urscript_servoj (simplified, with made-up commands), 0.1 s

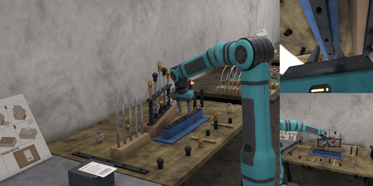R joints 22 1 111 -14 62 63, 608 -272 860, 4 -24 -97, 98 18 -1, 44. Base. Camera -493 1232 1410, 67 -70 -23, -73 -68 -3
servoj([0.3851, 0.0088, 1.9296, -0.2380, 1.0812, 1.0999])
rq_move(153)
set_base([0.000, 0.000, 0.0000])

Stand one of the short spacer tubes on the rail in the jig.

servoj([0.4808, -0.0065, 1.8780, -0.1692, 1.1543, 0.9106])
set_base([0.000, 0.000, 0.0001])
